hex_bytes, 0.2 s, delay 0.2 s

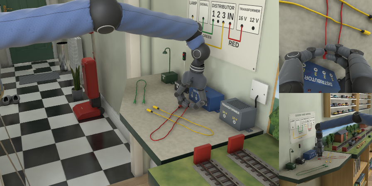R 211 555 1161, -13 99 10, -83 -17 53, 1, tips 0 -14 159, 15 8 160, -15 11 160. Base. Camera 577, -1 38 92, 100 2 0

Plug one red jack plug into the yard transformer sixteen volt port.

8697737399C26A4886FFF800800800800800800800800800800801803
